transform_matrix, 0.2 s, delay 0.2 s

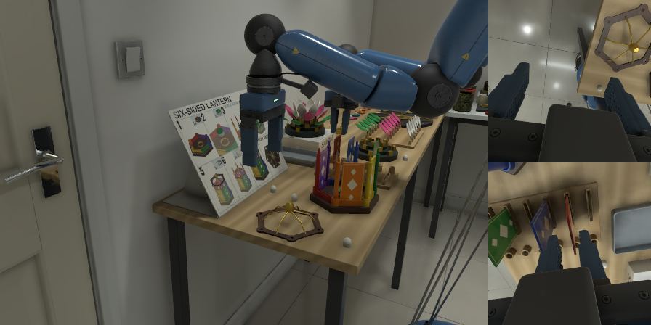R 495 -118 155, 0 0 -100, 100 0 0, 24. L 482 418 235, 0 0 -100, 0 -100 0, 94. Base. Camera 126 1092 489, 48 -81 -34, -86 -51 0
right matrix: 0.003 1.000 0.000 0.495 1.000 -0.003 0.002 -0.118 0.002 0.000 -1.000 0.155; gripper: 0.024
left matrix: 1.000 0.000 0.000 0.482 0.000 -1.000 0.000 0.418 0.000 0.000 -1.000 0.235; gripper: 0.094
base: 0.000 0.000 0.000

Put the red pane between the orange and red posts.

right matrix: -0.003 1.000 0.000 0.495 1.000 0.003 -0.006 -0.119 -0.006 0.000 -1.000 0.102
left matrix: 1.000 0.000 0.000 0.483 0.000 -1.000 0.000 0.417 0.000 0.000 -1.000 0.235
